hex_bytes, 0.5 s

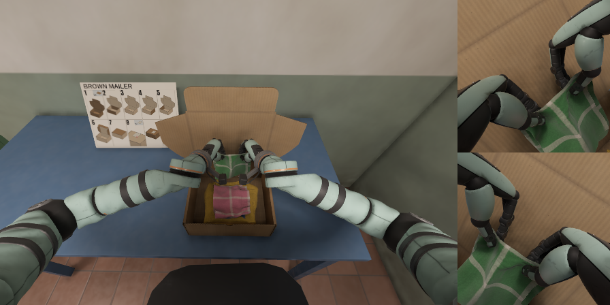R 44 484 394, -32 88 36, -11 -41 90, 0, tips 13 34 103, 17 47 104, 4 47 104. L -19 484 394, 33 88 35, -14 41 -90, 0, tips 10 -33 105, 14 -44 106, 4 -47 104. Base. Head -2 49. Camera 702, 0 77 64, 100 0 0

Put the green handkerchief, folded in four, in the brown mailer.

7D47B889E80D80B7FDFFF8008008008008008008008008007D784B8A6800800800FFF800800800800800800800800800800800800800800
